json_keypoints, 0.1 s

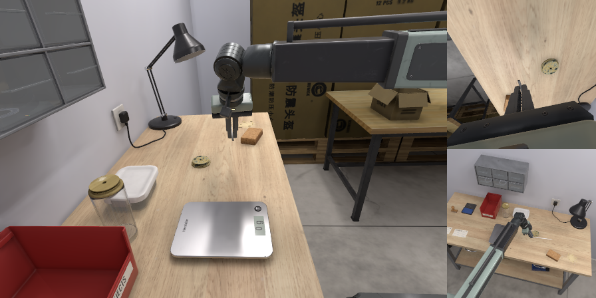R 750 -272 128, 4 -44 -90, 100 9 0, 5. Camera 715 415 439, 8 -88 -47, -100 -6 -6
{"arm": {"points": [745.1, -219.4, 236.2, 737.0, -273.3, 128.6, 762.0, -271.0, 128.4]}}

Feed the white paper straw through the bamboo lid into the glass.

{"arm": {"points": [745.1, -219.2, 264.4, 736.1, -273.4, 156.9, 763.0, -270.9, 156.8]}}
